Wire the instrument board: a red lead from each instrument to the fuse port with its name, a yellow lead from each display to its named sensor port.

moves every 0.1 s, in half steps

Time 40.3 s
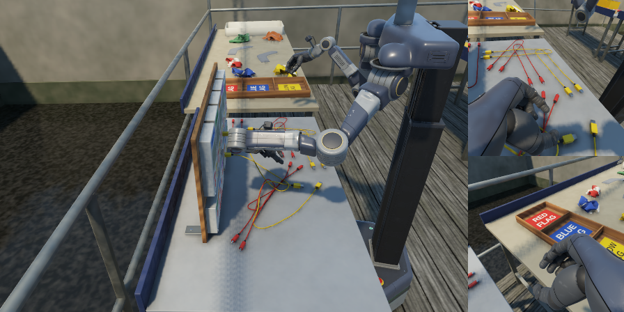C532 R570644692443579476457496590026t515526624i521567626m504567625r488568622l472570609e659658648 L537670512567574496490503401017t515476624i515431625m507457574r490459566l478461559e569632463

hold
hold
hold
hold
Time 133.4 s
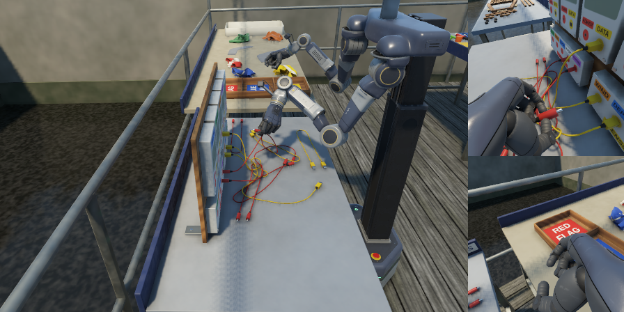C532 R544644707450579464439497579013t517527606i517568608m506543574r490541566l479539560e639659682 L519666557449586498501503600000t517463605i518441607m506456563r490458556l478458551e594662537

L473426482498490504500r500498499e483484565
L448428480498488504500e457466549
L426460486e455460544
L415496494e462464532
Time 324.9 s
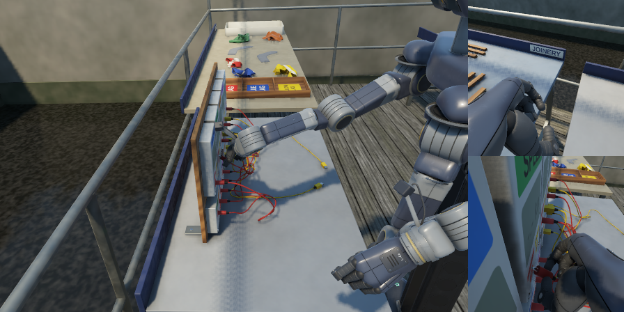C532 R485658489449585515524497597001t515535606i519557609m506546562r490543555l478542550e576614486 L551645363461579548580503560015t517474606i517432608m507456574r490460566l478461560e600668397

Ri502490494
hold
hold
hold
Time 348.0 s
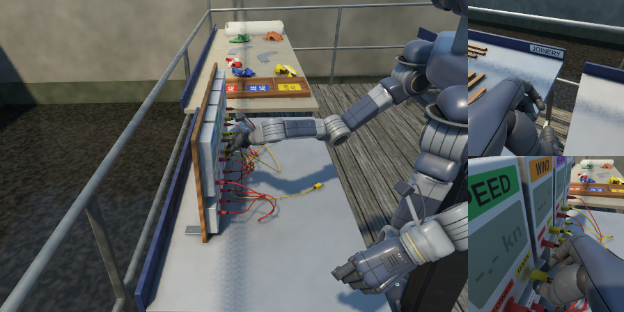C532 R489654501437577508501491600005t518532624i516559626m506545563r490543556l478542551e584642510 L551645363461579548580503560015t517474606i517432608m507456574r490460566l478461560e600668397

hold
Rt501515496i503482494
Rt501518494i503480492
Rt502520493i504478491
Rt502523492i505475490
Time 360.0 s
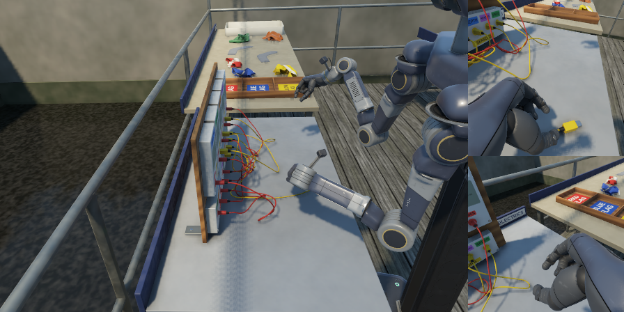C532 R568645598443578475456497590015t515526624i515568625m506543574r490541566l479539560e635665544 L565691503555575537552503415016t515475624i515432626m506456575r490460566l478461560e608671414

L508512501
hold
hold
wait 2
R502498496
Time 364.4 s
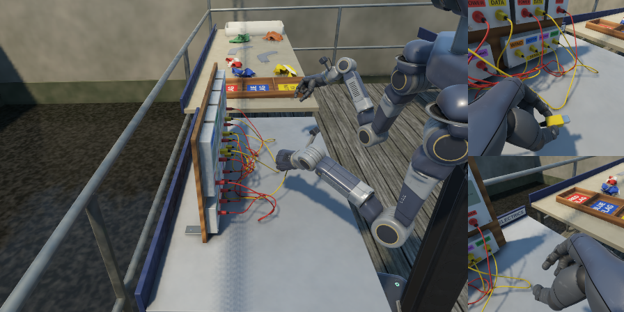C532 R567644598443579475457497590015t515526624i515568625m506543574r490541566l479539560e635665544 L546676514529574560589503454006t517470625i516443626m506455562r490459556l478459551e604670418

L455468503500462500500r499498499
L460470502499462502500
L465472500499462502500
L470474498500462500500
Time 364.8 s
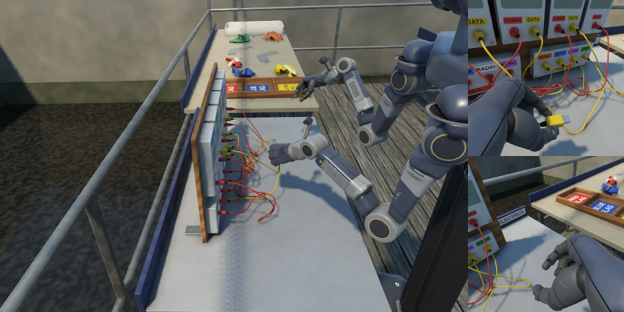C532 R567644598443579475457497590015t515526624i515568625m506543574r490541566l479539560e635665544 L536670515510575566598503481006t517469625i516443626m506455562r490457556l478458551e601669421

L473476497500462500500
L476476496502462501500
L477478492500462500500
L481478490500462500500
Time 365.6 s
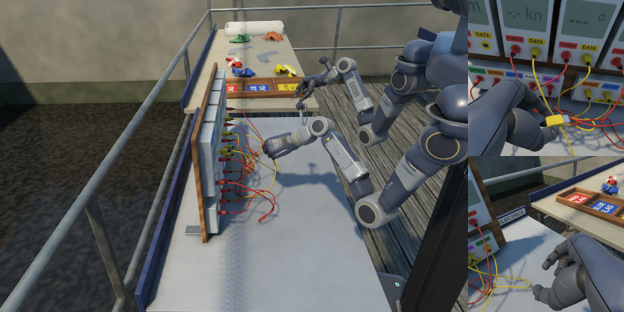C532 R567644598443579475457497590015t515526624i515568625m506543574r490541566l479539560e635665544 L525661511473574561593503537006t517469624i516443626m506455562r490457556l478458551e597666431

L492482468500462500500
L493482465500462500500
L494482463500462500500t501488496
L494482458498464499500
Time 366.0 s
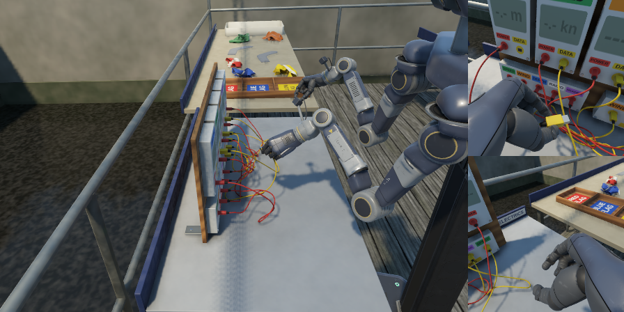C532 R567644598443579475457497590015t515526624i515568625m506543574r490541566l479539560e635665544 L523657503457574551578503562006t517469624i516443626m506455562r490457556l478458551e596664436

L495482456498464499500
L496482455500462500500
L496482455499462502500
L495484450500462500500
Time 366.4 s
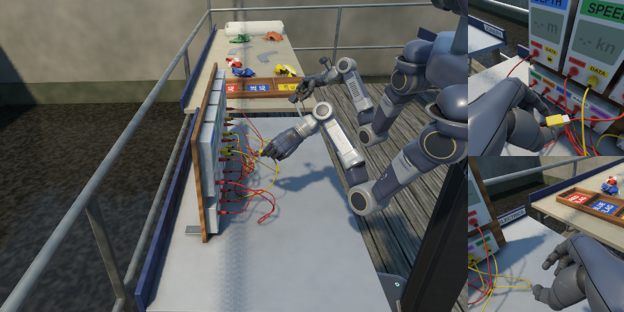C532 R567644598443579475457497590015t515526624i515568625m506543574r490541566l479539560e635665544 L521653493444574536558503582006t517470624i516443626m506455562r490457556l478458551e594662440

L497482446500462500500
L498482445500462500500
L497482442500462500500e496488520
L495484441500462500500e506490527
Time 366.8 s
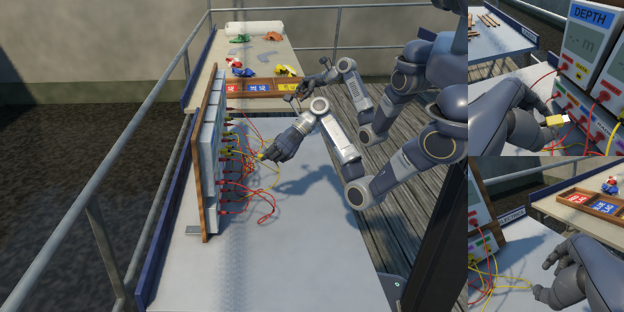C532 R567644598443579475457497590015t515526624i515568625m506543574r490541566l479539560e635665544 L519649481436574519532503595006t517470624i516443626m506455562r490457556l478458551e592660443

L488486442498464499500e511488531
L467492445498464499500e504480537
L443502450500466500500e498472540
L425516468500478500500e487470536
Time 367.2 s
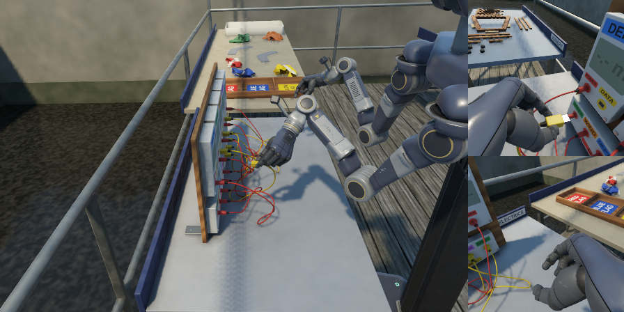C532 R567644598443578475457497590015t515526624i515568625m506543574r490541566l479539560e635665544 L512648469434575501505503600006t518470624i516443626m506455562r490457556l478458551e594656451

L419524487500490500500t501486496i502513495
L430520496t502484496i503516494
L451514498t501481494i503518492
L475508498t501479493i503521491
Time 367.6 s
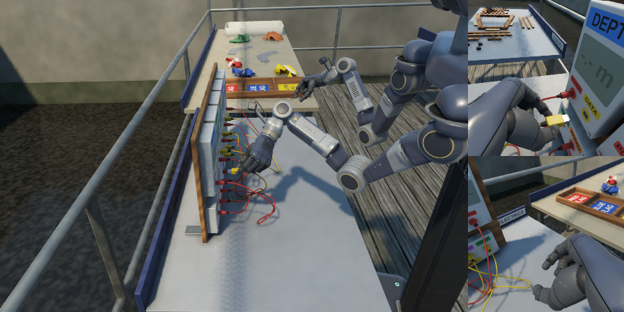C532 R567645598443579475457497590015t515526624i515568625m506543574r490541566l479539560e635665544 L497653467434575498500504600005t518469624i516443626m506455562r490457556l478458551e588650454

Lt501481494i504518493
Lt500488497i499512496
Lt504488497i493513495
Lt505488497
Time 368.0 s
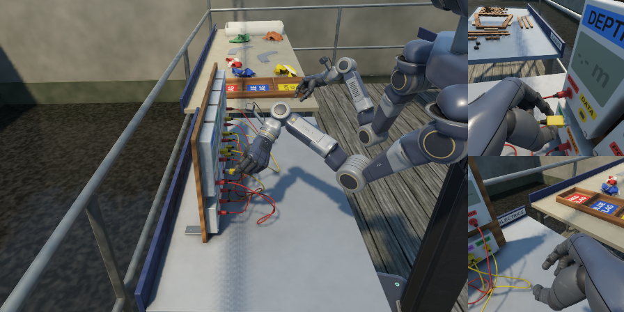C532 R567644598443579475457497590015t515526624i515568625m506543574r490541566l479539560e635665544 L496653467434575498501503600006t517469624i518443626m506455562r490457556l478458551e587650454

Li500513495
hold
hold
Li501511496
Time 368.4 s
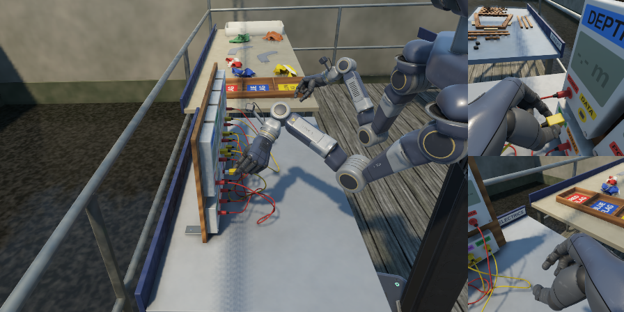C532 R567644598443579475457497590015t515526624i515568625m506543574r490541566l479539560e635665544 L496653467434575498501503600006t520470625i516443626m506455562r490457556l478458551e587650454

hold
L493500497497506501500
L476502494492518499500
L470502494493518497500t499488497i502512496
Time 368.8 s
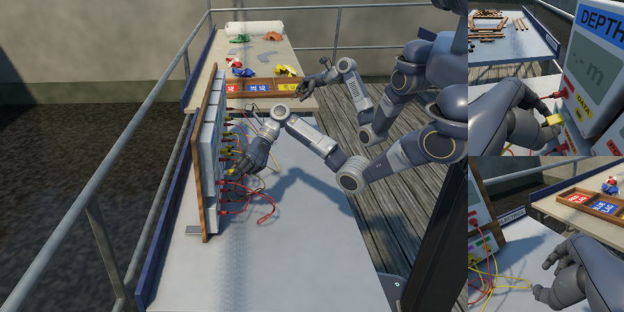C532 R567644598443579475457497590015t515526624i515568625m506543574r490541566l479539560e635665544 L493653467434575500507506600006t520469625i516443626m506455562r490457556l478458551e587651453

L476500496496510498500
L484498497
L487498499
L492498499
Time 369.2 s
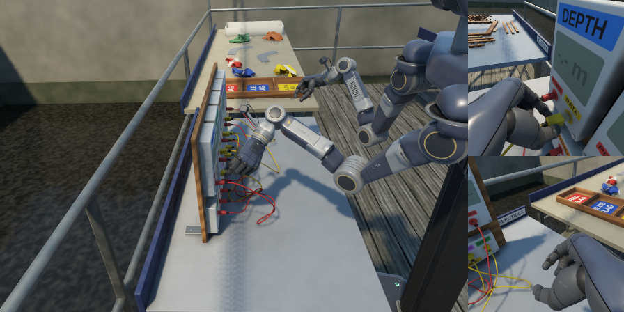C532 R567644598443579475457497590015t515526624i515568625m506543574r490541566l479539560e635665544 L489654467435576501511508599006t520469625i516443626m506455562r490457556l478458551e584650453

hold
Lt499487496i502514495
L497500497t500484495i503516494
Lt500482493i504519492
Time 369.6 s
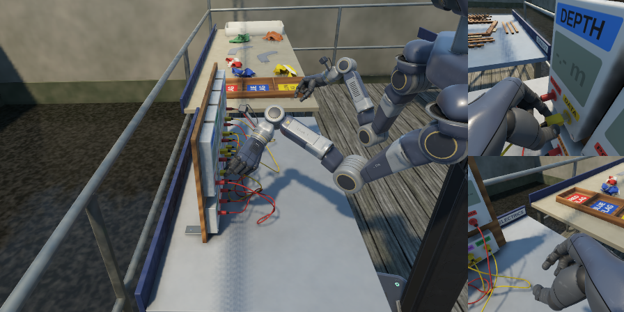C532 R567644598443579475457497590015t515526624i515568625m506543574r490541566l479539560e635665544 L488654467435576501511508599005t519469625i516443626m506455562r490457556l478458551e584649453

Lt500479493i504521491
Lt501477492i503524489
Lt501476491i503527487
Li504526488
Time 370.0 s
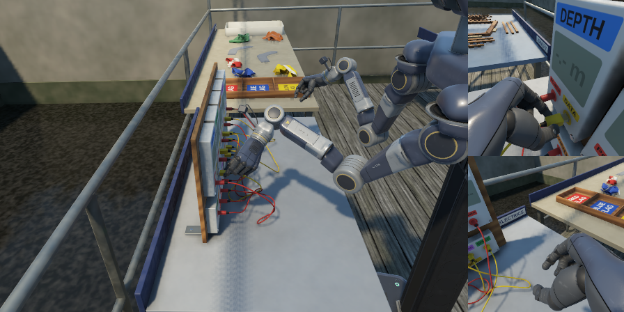C532 R567644598443579475457497590015t515526624i515568625m506543574r490541566l479539560e635665544 L488654467435576501511508599005t518468624i516443626m506455562r490457556l478458551e584649453

Lt501475490
L501498498502498501500t502468486i506532483m500500501
L497500503508492501500t503462480i508538476
L493500506510490502500t503462480i508539476
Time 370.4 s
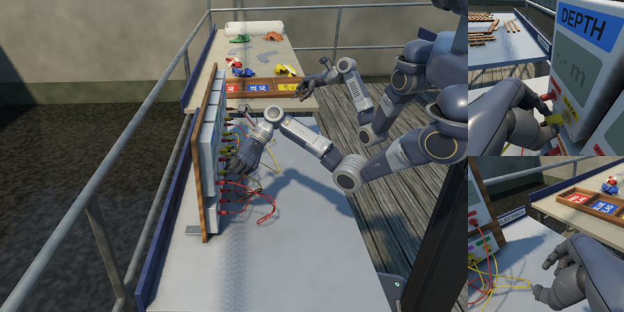C532 R567644597443579475457497590015t515526624i515568625m506543574r490541566l479539560e635665544 L488654467434575501509506599004t518468624i516443626m506455563r490457556l478458551e584648453

L489498504506494501500
L488500503t504463481
L484500502
L482500501
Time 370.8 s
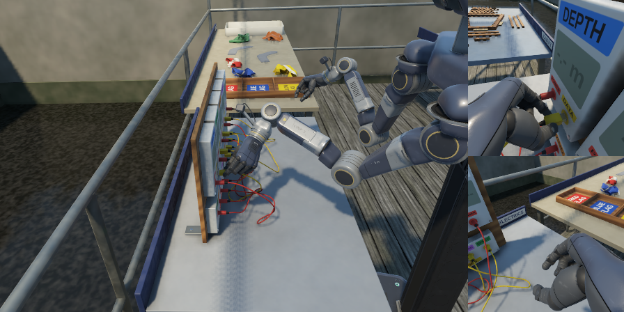C532 R568644597443578475457497590015t515526624i515568625m506543574r490541566l479539560e635665544 L487653468434575501505504600003t517466624i516441626m506455563r490457556l478458551e582646455

L481502503
L483500504
L481500505t503464481i509541475
L476502505
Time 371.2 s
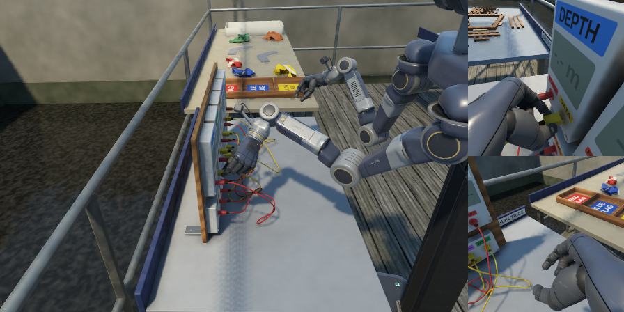C532 R568644597443578475457497590015t515526624i515568625m506543574r490541566l479539560e635665544 L486653468435576500505504600003t516465623i515440626m506455563r490457556l478458551e581645455

L476502505
L480504502
hold
hold
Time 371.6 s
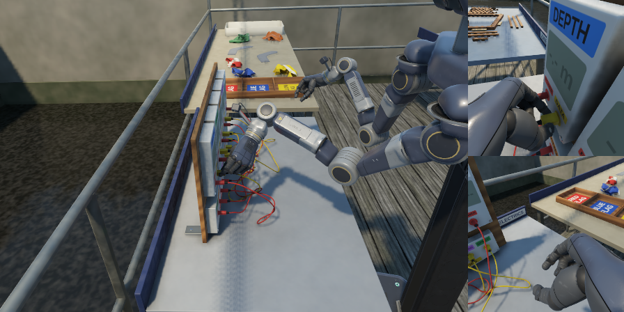C532 R568644597443578475457497590015t515526624i515568625m506543574r490541566l479539560e635665544 L484653468435576501505504600002t512464622i515439626m506455563r490457556l478458551e580644455

hold
L494500499t507469485i509540478
L501498498t503485495i504520493
L500498500t499500500i500499500
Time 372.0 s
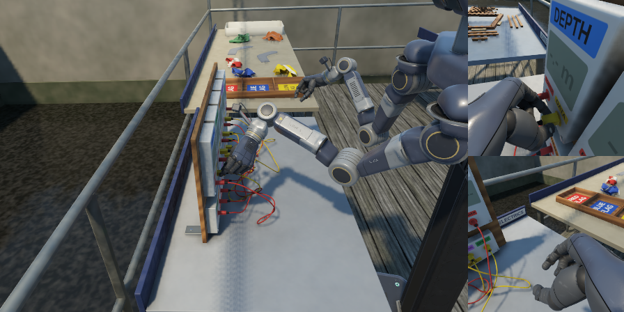C532 R567644598443579475457497590015t515526624i515568625m506543574r490541566l479539560e635665544 L485653468434576501505503600003t513464623i515439626m506455563r490457556l478458551e580645455

L502492501t499501500i499498500
L509474499t500502500i499497500
L521458496t501503499i500498499
L548450494t501510501i500492499m500500502r500501502l500501501
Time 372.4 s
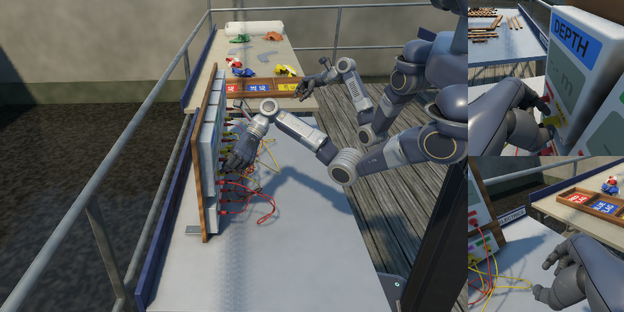C532 R567645598443579475457497590015t515526624i515568625m506543574r490541566l479539560e635665544 L486648468434575502506503600007t512467623i515435626m506455563r490457556l478458551e581644456

L573454488t502514501i500488499m500501506r500502506l501502505
L581468463500504500500i500491499m500501504r500501504l500501504
L575484436501508498500t502507501i500496500m500501507r500503504l500501502
L560496415501510498500r500502504l501502503
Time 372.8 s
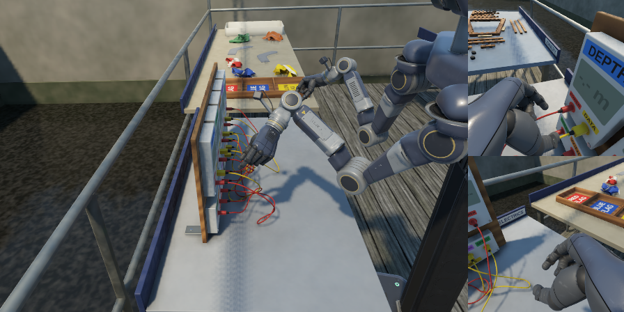C532 R567644598443578475457497590015t515526624i515568625m506543574r490541566l479539560e635665544 L502641462434575504509503600025t514480624i515424625m506456569r490459561l478460555e589653452

L544502401499510497500m500500505
L531504396499510497500i500501500
L523504395499512497500r500499502l500500501
L513504393499512497500l500499501
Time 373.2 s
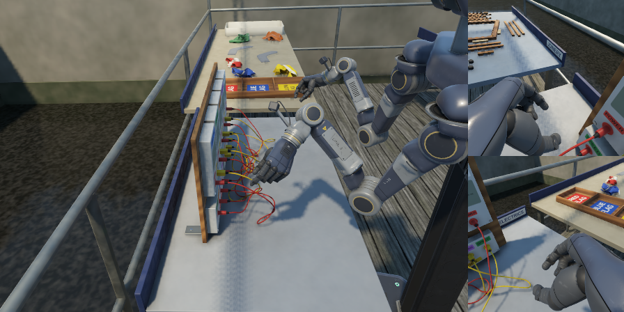C532 R567644597443579475457497590015t515526624i515568625m506543574r490541566l479539560e635665544 L510642440436576510518503598026t515481624i515425626m506456574r490461565l479462558e595662440

L507504392498510499500
L503502392500508500500l501499501
L500502393500508500500
L500502393498508499500l500500501
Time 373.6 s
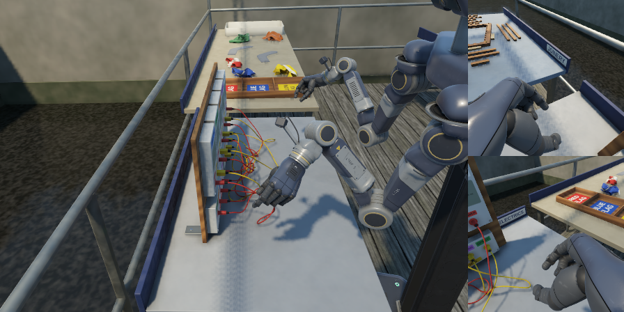C532 R567644598443579475457497590015t515526624i515568625m506543574r490541566l479539560e635665544 L510643417438577514526503597026t515481624i515425626m507456574r490460566l479461559e598666430

L504502393499508497500
L514502395501508498500
L526502398500508500500
L540504402498508499500
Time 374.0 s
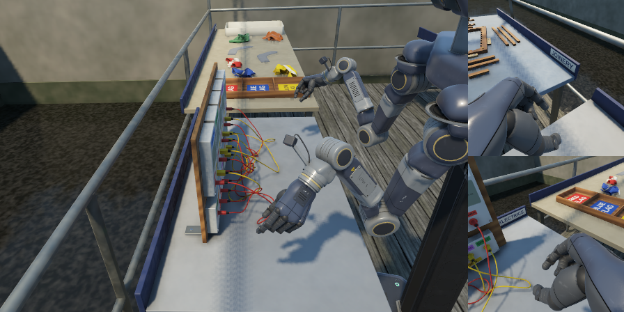C532 R567644597443579475457497590015t515526624i515568625m506543574r490541566l479539560e635665544 L513643395440578518532503595026t515481624i515425626m507456574r490460566l478461560e598668424

L551502406498508499500
L560502415500508500500
L566502422500508500500
L559502434498508499500
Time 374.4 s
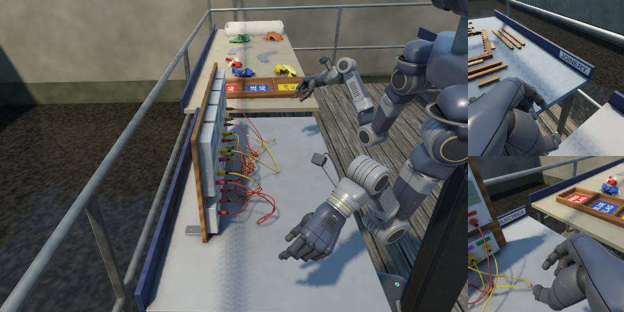C532 R567644597443579475457497590015t515526624i515568625m506543574r490541566l479539560e635665544 L525644376441578521538503592026t515481624i515425626m507456574r490460566l478461560e600669419

L546502448
L527502472501502498500
hold
L501500498500500500500
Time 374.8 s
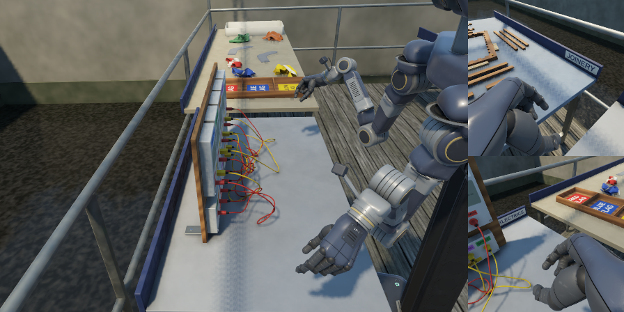C532 R567644597443579476457497590015t515526624i515568625m506543574r490541566l479539560e635665544 L532644369443579522540503591026t515481624i515425626m507456574r490460566l478461560e599669417

hold
hold
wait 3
L502500501
hold
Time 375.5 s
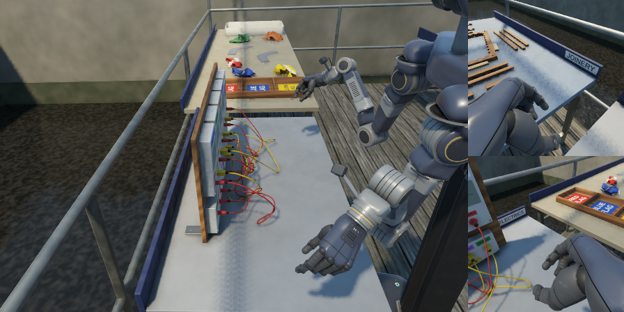C532 R567644597443579476457497590015t515526624i515568625m506543574r490541566l479539560e635665544 L532645369443579522540504591026t515481624i515425626m507456574r490460566l478461560e600669417

L503500499
hold
hold
hold
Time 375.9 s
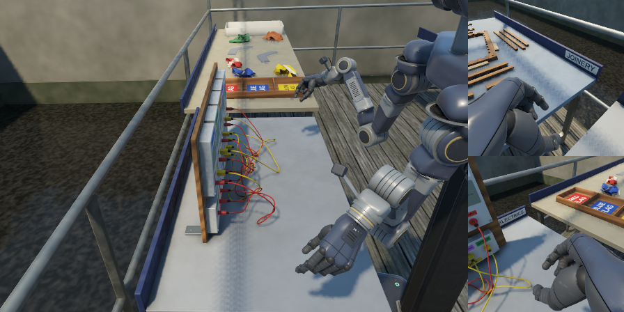C532 R567644597443579475457497590015t515526624i515568625m506543574r490541566l479539560e635665544 L532645369443579522540504591026t515481624i515425626m507456574r490460566l478461560e600669417

hold
hold
hold
